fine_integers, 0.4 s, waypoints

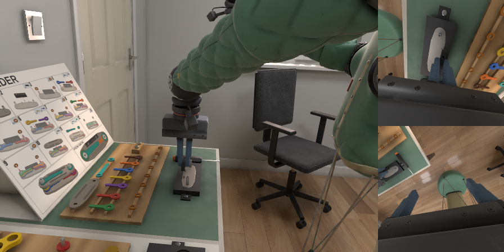R 536 84 1115, 0 0 -100, 0 -100 0, 110. L 580 384 873, 0 0 -100, 96 27 0, 8. Base. Camera 359 993 1190, 31 -89 -32, -94 -34 4
53617,8447,111453,31391,-2,-25,11000,58007,38436,87295,18991,24968,-21,775,0,0,0

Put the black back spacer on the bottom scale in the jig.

53744,8357,111408,31382,-9,-33,11000,57573,38602,86642,19019,25008,-8,0,-5,-4,4
